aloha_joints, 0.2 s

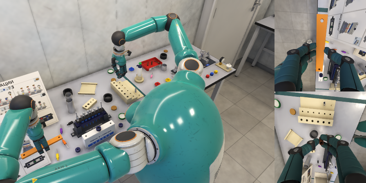R joints 106 73 -85 118 100 -83 -103, 418 -215 215, 6 -5 -100, -98 19 -7, 2, tips 0 -10 145, 12 8 147, -12 9 147. L joints 76 87 -57 116 -82 90 28, 402 323 193, 0 0 -100, 94 -34 0, 17, tips 0 17 145, 12 -16 146, -12 -16 146. Torso joints 473. Base. Camera -145 509 924, 38 -63 -67, -84 -55 4
[1.328, 1.517, -1.002, 2.028, -1.425, 1.572, 0.495, 0.13, 0.000, 0.017, 0.145, 0.012, -0.016, 0.146, -0.012, -0.016, 0.146, 1.856, 1.282, -1.486, 2.052, 1.752, -1.452, -1.801, 0.01, 0.000, -0.010, 0.145, 0.012, 0.008, 0.147, -0.012, 0.009, 0.147, 0.473, 0.000, 0.000, 0.000]

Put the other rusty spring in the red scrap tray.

[1.329, 1.518, -1.002, 2.028, -1.425, 1.574, 0.496, 0.01, 0.000, 0.002, 0.138, 0.012, -0.005, 0.142, -0.012, -0.004, 0.142, 1.815, 1.415, -1.489, 2.062, 1.712, -1.452, -1.797, 0.00, 0.000, -0.007, 0.144, 0.012, 0.006, 0.146, -0.012, 0.007, 0.146, 0.473, 0.000, 0.000, 0.000]
